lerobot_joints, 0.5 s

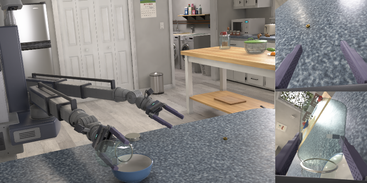R joints 81 110 110 1 -8 -116, 178 -1018 1031, 15 -98 -15, -45 7 -89, 77. L joints -60 184 194 1 -22 167, 550 -697 978, 46 -80 -38, -89 -42 -19, 80. Torso joints 579. Camera -114 -1927 1451, 36 90 -23, 92 -39 -7
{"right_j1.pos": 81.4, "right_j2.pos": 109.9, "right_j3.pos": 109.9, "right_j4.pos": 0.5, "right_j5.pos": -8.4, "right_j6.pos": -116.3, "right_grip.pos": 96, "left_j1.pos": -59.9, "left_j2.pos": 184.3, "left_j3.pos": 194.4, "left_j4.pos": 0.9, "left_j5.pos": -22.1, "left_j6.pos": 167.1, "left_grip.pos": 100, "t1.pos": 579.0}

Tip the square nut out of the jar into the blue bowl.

{"right_j1.pos": 80.7, "right_j2.pos": 108.8, "right_j3.pos": 108.8, "right_j4.pos": 2.6, "right_j5.pos": -8.4, "right_j6.pos": -134.0, "right_grip.pos": 84, "left_j1.pos": -59.9, "left_j2.pos": 184.2, "left_j3.pos": 194.3, "left_j4.pos": 0.9, "left_j5.pos": -22.1, "left_j6.pos": 167.1, "left_grip.pos": 100, "t1.pos": 579.1}
